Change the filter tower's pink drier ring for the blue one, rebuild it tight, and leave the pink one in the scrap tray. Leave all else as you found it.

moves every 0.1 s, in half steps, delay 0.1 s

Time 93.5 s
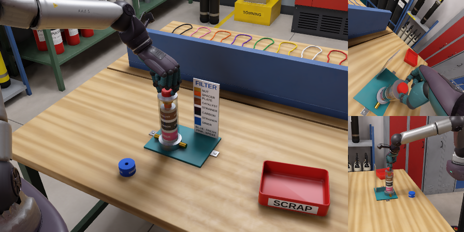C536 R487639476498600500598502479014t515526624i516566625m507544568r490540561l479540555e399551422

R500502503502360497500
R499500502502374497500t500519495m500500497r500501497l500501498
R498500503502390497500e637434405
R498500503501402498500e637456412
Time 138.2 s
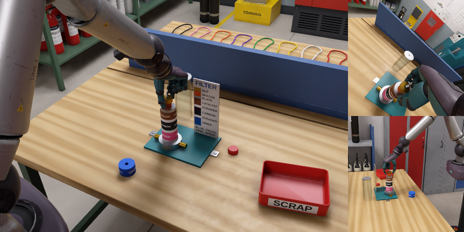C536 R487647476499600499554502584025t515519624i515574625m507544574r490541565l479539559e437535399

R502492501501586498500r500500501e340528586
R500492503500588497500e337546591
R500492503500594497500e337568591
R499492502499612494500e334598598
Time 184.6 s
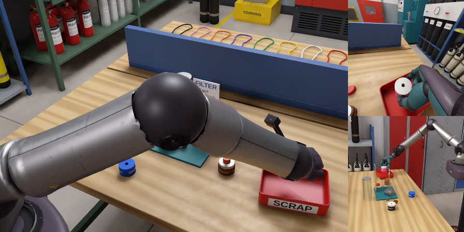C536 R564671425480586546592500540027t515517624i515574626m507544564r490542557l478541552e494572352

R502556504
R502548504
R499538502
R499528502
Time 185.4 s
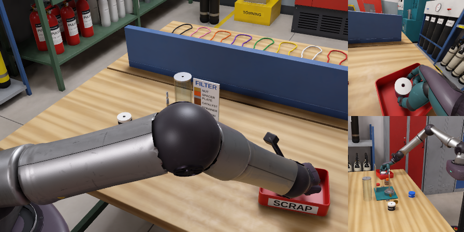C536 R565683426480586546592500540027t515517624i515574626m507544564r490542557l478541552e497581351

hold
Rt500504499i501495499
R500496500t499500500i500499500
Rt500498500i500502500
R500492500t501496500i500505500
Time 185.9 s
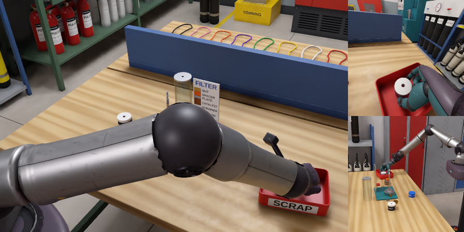C536 R565683426480586546592500540029t514516624i515575626m507544564r490542557l478541552e497581351

R497488500t501492500i500510500m500499503r500500502l500500502
R496482502t500494500i500508500m500499506r500498503l501498503
R495480504t500497500i500504500m500500506r500499506l501497503
R495482504m500500506l500499503
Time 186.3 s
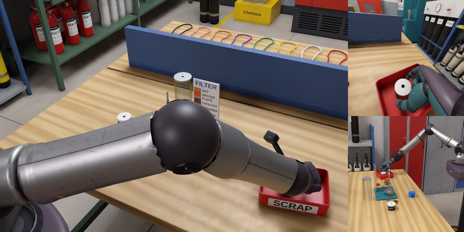C536 R565681426480586546592500540040t515509624i515584626m507543569r490540561l479539555e496579352

R496486502t500501500i500499500r500500504l500500502
R497490500m500500503l500500502
Rr500500502l501499502
R497496500l501500502
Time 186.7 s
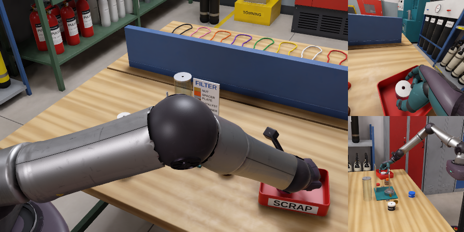C536 R565679426480586546592500540039t515510624i515583626m507544574r490540565l478539557e496578352

Rr500500501
Rt500511500i500489500l500500501
Rl500500501
Rt500511500i500488500
Rt500499500i500497500
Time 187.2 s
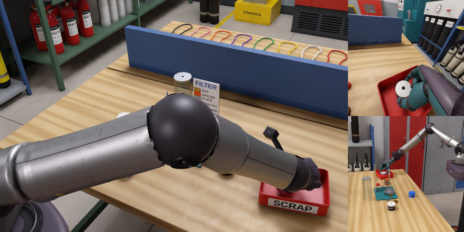C536 R565679426480586546592500540028t515517625i515576626m507544574r490540566l479539559e496578352

Rt500503499i501493498m500500499r500500499l500500499
Rt500507499i501491498m500500497r500500497l501500497
Ri501493499
Rt501510499i501493499m500500497r500500497l501501497
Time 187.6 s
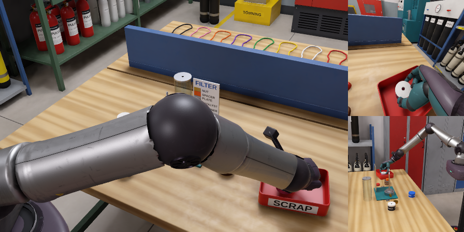C536 R565679426480586546592500540028t515516624i515573625m507544572r490540564l479539557e496578352

Ri501492499m500500497r500500497
Rm500500497l500501498
Rm500500497r500500497l500500498
hold
Rm500500497r500501497l500501498
R497488500
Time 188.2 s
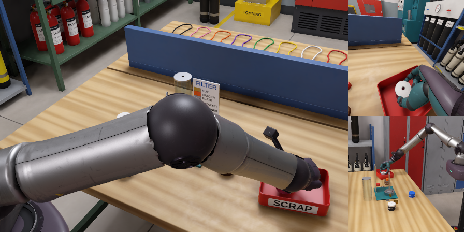C536 R565679426480586546592500540027t515517625i515574625m507544567r490540559l479540553e496578352

R497468500500498500500
R482446505500490500500m500501498r500501499l500501499
R458430512500482500500
R427430520500472500500
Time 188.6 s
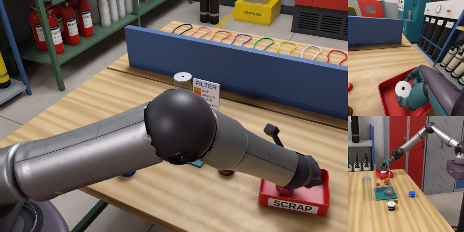C536 R564675426479586546591500542027t515517625i515574625m507544564r490541557l478541552e494573352

R400440528500464500500
R381458531500456500500
R371476534500450500500
R366490535500446500500
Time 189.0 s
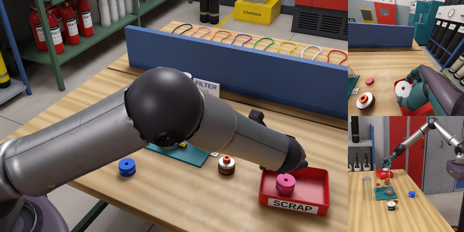C536 R549666430471587541581500558028t515517625i515574625m507545563r490542557l478542552e489565350

R366500535500444500500
R366506535500444500500
R364510537500442500500
R363512539499442502500
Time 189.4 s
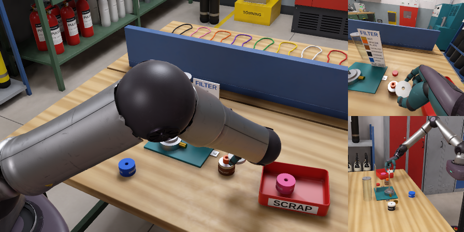C536 R528666436461587531561500579028t515517625i515574625m507545563r490542557l478542552e489563350

R363512539499440502500e502498533
R363512539500442500500e501498540
R363510539500442500500e502500543
R363510539500446500500e501500544
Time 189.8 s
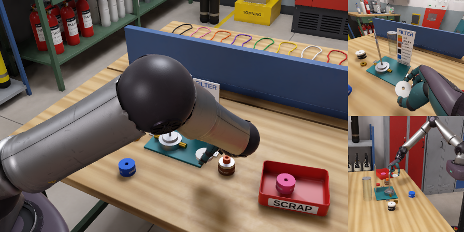C536 R507668441453587516533500594028t515517625i515574625m507545563r490542557l478542552e489563355

R365510540500448500500
R365510540500452500500
R370510539500456500500
R384510534500464500500
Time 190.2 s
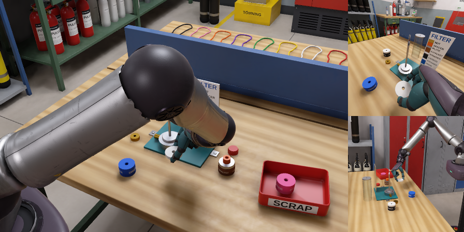C536 R486670447450587503506500600028t515517625i515574625m507545563r490542557l478542552e489563362

R408512526500474500500
R439510518500484500500
R463506511
R481504506
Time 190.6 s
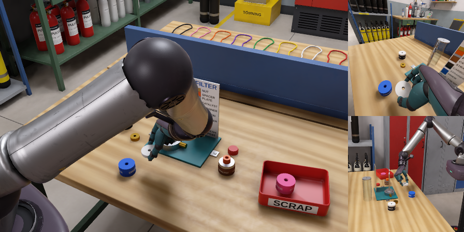C536 R472671451450587496492500600028t515517625i515574625m507545563r490542557l478542552e489564367

R488502504500498500500
hold
hold
hold
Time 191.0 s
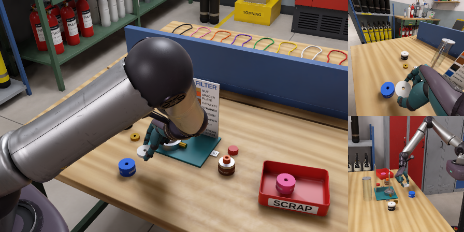C536 R470672451450587495491500600028t515517625i515574625m507545563r490542557l478542552e489564368

hold
R477504498
R452510496
R429518494
R417524493
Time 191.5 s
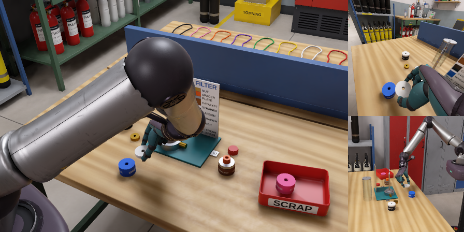C536 R467672451450587495490500600028t515517625i515574625m507545563r490542557l478542552e489564368

R430530495
R451534497
R474536499
R487532498
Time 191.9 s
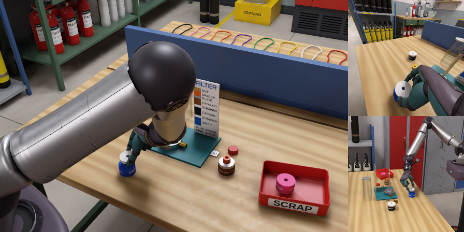C536 R457677450450587495491500600028t515517625i515574625m507545563r490542557l478542552e491568369

hold
hold
R499504502
hold
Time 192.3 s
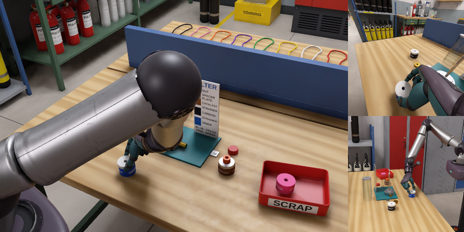C536 R456680450450587495491500600028t515517625i515574625m507545563r490542557l478542552e492570369

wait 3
Rt499509499r499501499
Rt499504499i500496499r500501500
R497498500t501500500i500499500r500499500
Rt500498500i500502500r500499500
R497496500t500496500i500504500
R500502500t499492500i500509500m500499503r500500502l500499501
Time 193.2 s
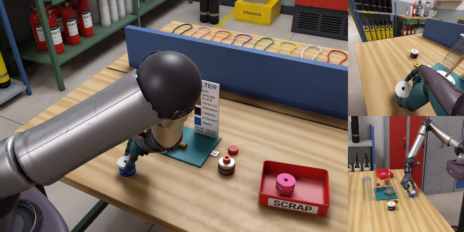C536 R456680450450587495491500600030t516515624i515576625m507545563r490541557l478542552e492570369

R498512499t499495500m500499506
R498520499m500499507r500499506l501497504
R498524499i500501500m500500506r500500504l501499505
R497522500m499500505r500500503l500500504
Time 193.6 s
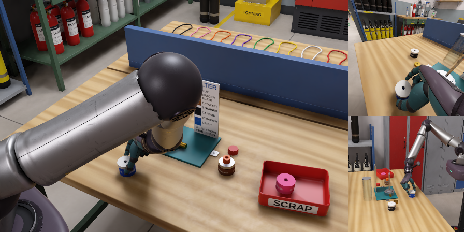C536 R456682450450587495491500600039t515510624i515584625m507543570r490541561l478539554e493572369

R497516500t500501500r500500502l500500503
R497510500r500500502
Rm500500501r500500502
Rr500500502l501500501
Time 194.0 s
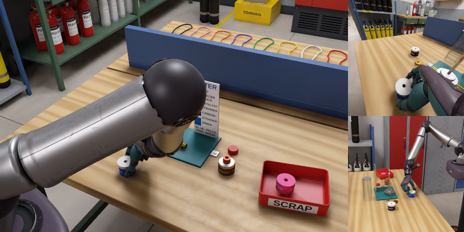C536 R456684450450587495491500600039t515510624i515583626m506543574r490541564l478539558e494574369

hold
Rt500511500i500488500l500500501
hold
Rt500511500i500488500
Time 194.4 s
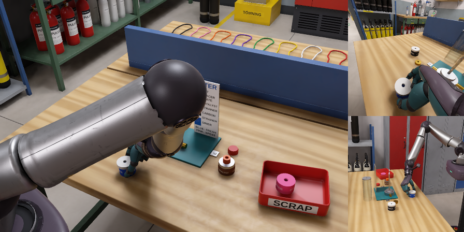C536 R456685450450587495491500600028t515517625i515576626m506543574r490541566l479539559e494574369

Rt500499500i500497500
Rt501503499i501493499m500500499r500500499l501500499
Rt501506499i501491498m500500497r500500497l501500497
R500488500t501508499
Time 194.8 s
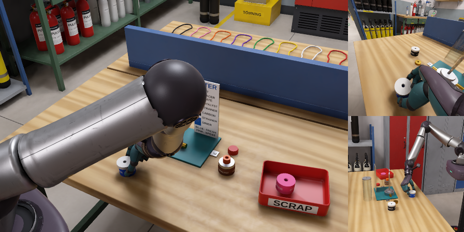C536 R456685450450587495491500600028t515516624i515574626m506543573r490541565l479539558e494574369

R500468500500502500500t501510499i501491499m500500497r500500497l501500497
R507440505500508500500i501492499m500500497r500500497l501500498
R515412510500514500500m500500497l500500498
R528390519500522500500m500500497r500500497l500500498
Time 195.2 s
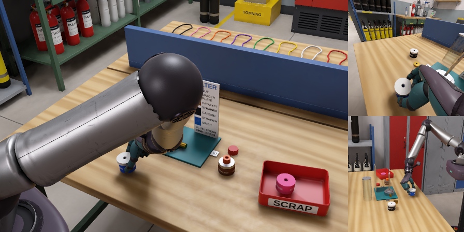C536 R457677450450587497494500600027t515517625i515574626m506543569r490541561l479539555e491568367

R539378527500530500500e437400478
R546374535500536500500m500500497r500501497l500501498
R550374540499538502500
R551376546500540500500
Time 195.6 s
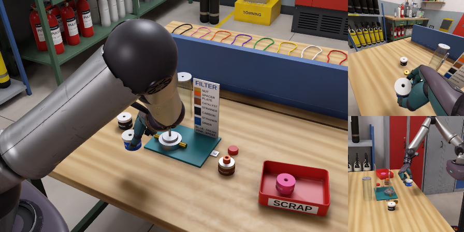C536 R464659455451587505511500599027t515517625i515574626m506543566r490541558l479540553e481552364

R552376548500542500500m500501498r499501499l500501499
R554380552500542500500
R558384557500542500500
R566400563502538501500
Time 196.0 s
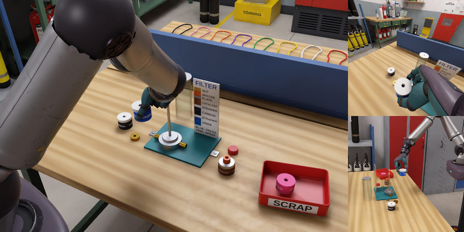C536 R473640463453587516533501595028t515517625i515574626m506544564r490542557l478541552e468540365

R574424569502534501500
R572454565500528500500
R561482552500520500500
R542500537
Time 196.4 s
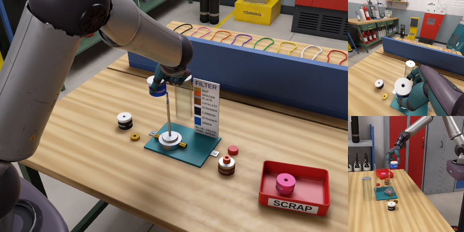C536 R484630473456587523548501588028t515517625i515574626m506544564r490542557l478541552e463537371

R524506522501508498500
R514506512
hold
hold
